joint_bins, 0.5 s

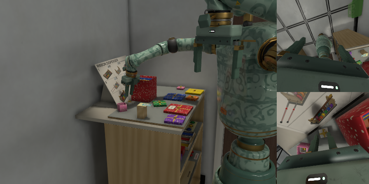R joints 95 55 -102 81 103 -87 107, 559 -421 80, 13 -17 -98, -79 -61 0, 28. L joints 143 72 -104 110 -126 146 -168, 379 379 368, 1 0 -100, 50 -86 0, 110. Torso joints 317. Base. Camera 664 1003 502, -11 -95 -28, -99 12 -3

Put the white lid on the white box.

124 127 128 125 124 133 126 65 128 128 128 128 128 128 128 255 128 128 128 128
